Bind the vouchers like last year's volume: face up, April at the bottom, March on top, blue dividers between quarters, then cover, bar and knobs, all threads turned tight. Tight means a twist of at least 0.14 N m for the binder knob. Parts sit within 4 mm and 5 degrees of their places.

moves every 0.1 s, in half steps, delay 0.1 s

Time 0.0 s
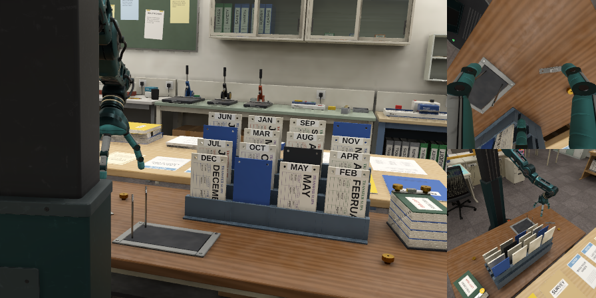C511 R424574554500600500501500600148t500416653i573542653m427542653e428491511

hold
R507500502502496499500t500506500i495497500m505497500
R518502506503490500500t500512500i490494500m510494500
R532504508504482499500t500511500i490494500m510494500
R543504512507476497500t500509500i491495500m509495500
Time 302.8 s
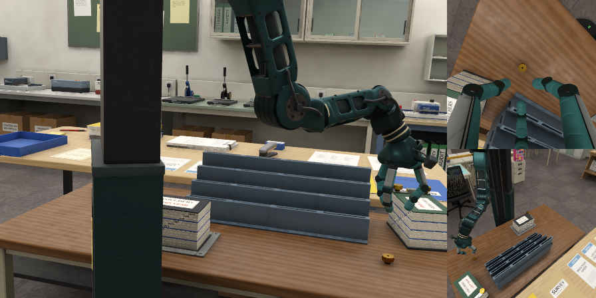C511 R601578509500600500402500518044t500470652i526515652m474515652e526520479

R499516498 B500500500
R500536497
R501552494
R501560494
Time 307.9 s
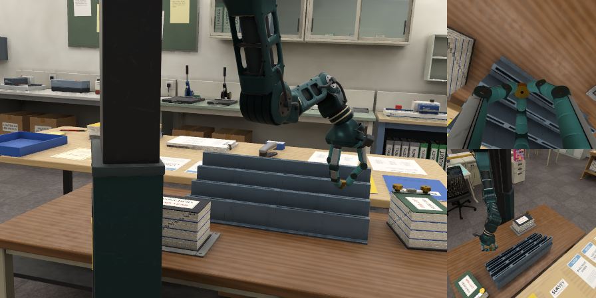C511 R575571540501600500401501516021t500483652i517510652m483510652e519520489

R485484520
hold
hold
hold
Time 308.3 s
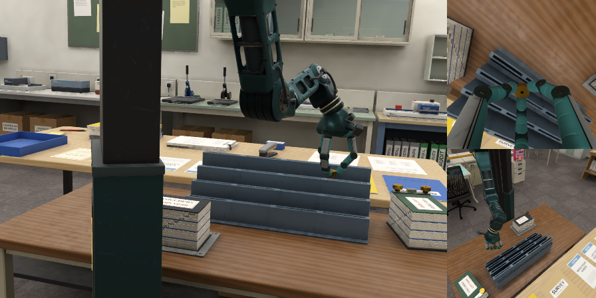C511 R571567545501600500401501515021t500483652i517510652m483510652e519519492

hold
hold
B496500506
B489500518
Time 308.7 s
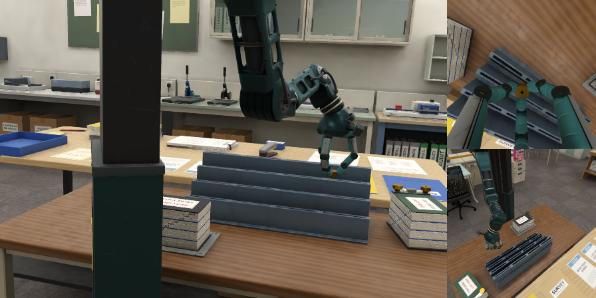C511 R571567545500600500401500515021t500483652i517510652m483510652e519519492

B480499531
R493496501 B472499542
R490496500 B465499551
Ri488492493m512492494 B460498561
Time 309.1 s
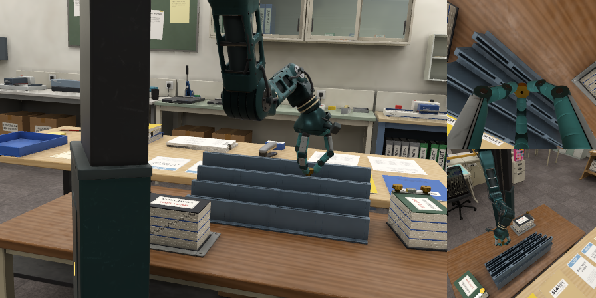C511 R554568551500600500400500505021t500483652i517510652m483510652e509519493

R496498498500498500500 B456497570
B452497574
Rt500507497i492495496m508494496 B450497575
Rm508494496 B450497576
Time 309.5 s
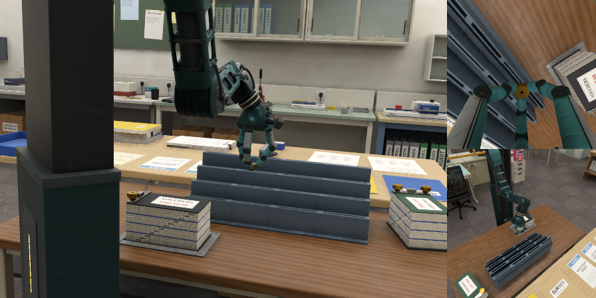C511 R514568556500600500401500483021t500483652i517510651m483510652e485519490

R499498498i492495496m508494496 B452497576
Rm508494496 B454497572
B458497566
B463498557
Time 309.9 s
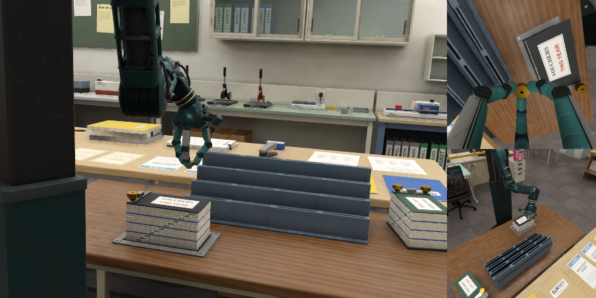C511 R472567553500600500407500462021t500483652i517510652m483510652e458519482

B470498546
R506502501 B477499535
B485499523
Rm508494496 B493499510
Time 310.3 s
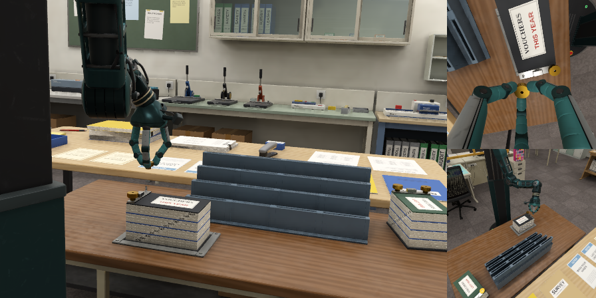C511 R449567546500600500413500450021t500483652i517510652m483510652e443519473

R505500503m508494496
Rm508494496
Rm508494496
Rm508494496
